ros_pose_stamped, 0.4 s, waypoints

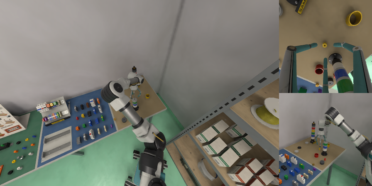R 352 -646 75, -2 2 -100, -74 67 3, 68, tips 0 -40 199, 35 20 199, -35 20 199. Base. Head -74 53. Camera 131 -80 947, 17 -57 -80, -96 -28 0
pose: {position: {x: 0.3516, y: -0.6458, z: 0.0750}, orientation: {x: 0.403, y: -0.915, z: -0.015, w: 0.006}}
gripper: {position: 0.0678}
thumb: {thumb_x: 0.0000, thumb_y: -0.0405, thumb_z: 0.1995}
index: {index_x: 0.0346, index_y: 0.0198, index_z: 0.1993}
middle: {middle_x: -0.0351, middle_y: 0.0203, middle_z: 0.1995}
base: {forward: 0.0000, left: 0.0000, turn_left: 0.000}
head: {pan: -1.288, tilt: 0.923}

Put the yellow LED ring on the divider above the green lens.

pose: {position: {x: 0.3521, y: -0.6478, z: 0.0490}, orientation: {x: 0.430, y: -0.903, z: 0.002, w: 0.001}}
gripper: {position: 0.0684}
thumb: {thumb_x: 0.0000, thumb_y: -0.0406, thumb_z: 0.1995}
index: {index_x: 0.0349, index_y: 0.0199, index_z: 0.1993}
middle: {middle_x: -0.0348, middle_y: 0.0204, middle_z: 0.1996}
base: {forward: 0.0001, left: -0.0001, turn_left: 0.000}
